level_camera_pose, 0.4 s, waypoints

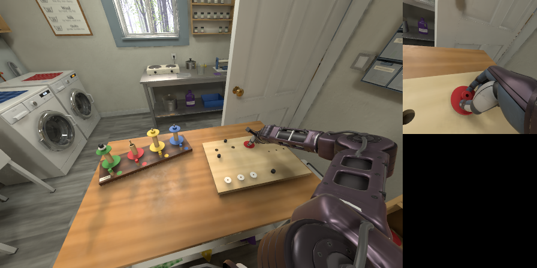R 269 513 547, -29 94 18, 53 0 85, 9, tips 13 24 105, 13 54 106, 5 37 62, -8 34 55, -18 33 50. Base. Head -32 39. Camera 550, 0 63 77, 100 0 0
R567628387471594518553500585009t500500500i500500500m500500500r500500500l500500500 B500500500 E500500

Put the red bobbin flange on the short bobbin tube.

R567626387471594518553500585000t501514496i502487496m500500495r500500496l501501497
